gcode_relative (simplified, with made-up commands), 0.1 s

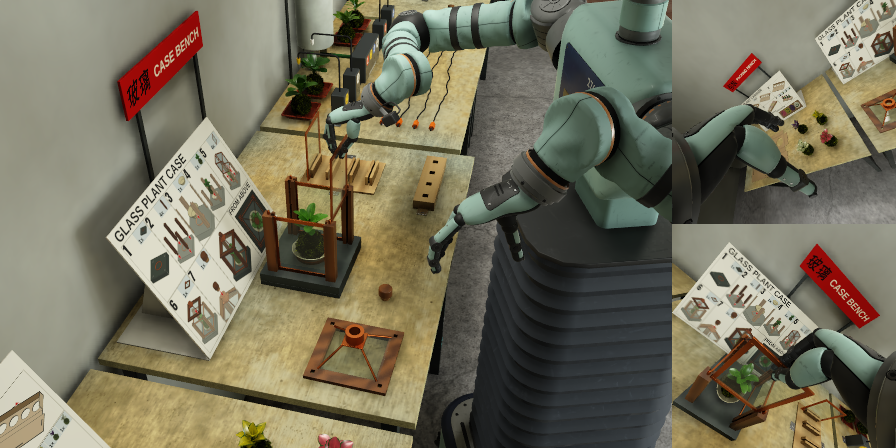R 477 -113 285, 15 4 -99, 91 -38 13, 0, tips 12 35 104, 18 43 106, 3 44 105. L 353 407 452, 0 0 -100, -100 0 0, 81, tips 13 10 103, 18 -89 104, 3 -89 105. Base. Camera 560 1046 1007, -5 -79 -61, -100 8 -2

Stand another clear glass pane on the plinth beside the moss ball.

T1 G91 G1 X0.2 Y1.4 Z-2.4 A-0.6 B0.2 C0.0 S0.0
